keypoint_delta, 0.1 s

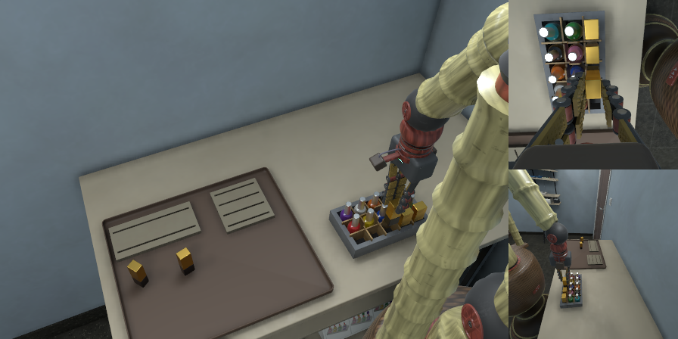R 292 865 637, 0 100 0, 37 0 -93, 20. Base. Camera 1011, -3 76 65, 100 3 0

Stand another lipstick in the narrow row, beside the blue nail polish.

R501513499503501491496501509 B500500500
